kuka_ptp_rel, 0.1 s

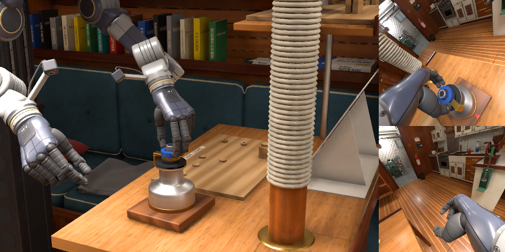R joints 96 75 -99 100 40 -35 102, 519 -468 1084, 61 36 -71, 50 -87 -1, 20, tips 15 23 124, 15 71 125, 6 43 74, -10 41 66, -21 39 59. L joints -8 54 -56 76 23 -77 37, 517 -138 1029, 0 0 -100, -88 47 0, 47, tips 15 -16 124, 24 -77 125, 7 -77 125, -10 -40 65, -22 -40 57. Torso joints 702. Base. Camera 1083 -1165 1440, -43 85 -29, 89 45 -1

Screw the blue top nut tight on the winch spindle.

R: GRIP(19.4)
L: PTP_REL {A1 -4.20, A2 1.00, A3 1.47, A4 -3.14, A5 -4.43, A6 -5.66, A7 10.31}
L: GRIP(46.6)
